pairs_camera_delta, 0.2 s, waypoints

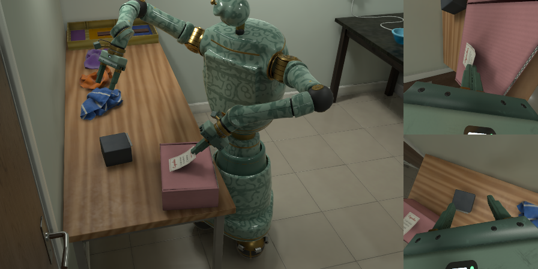R -382 -202 1683, -35 92 17, -75 -38 54, 74. L -25 62 1581, -74 61 29, 66 58 48, 0. Base. Camera 1083, 1 -83 -56

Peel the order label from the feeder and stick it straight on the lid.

R: position x=+0 y=+0 z=+1 | L: position x=+10 y=+12 z=+11 rotation rx=+0.0 ry=+0.1 rz=+0.0 | base forward=+0 left=+0 turn_left=+0.0
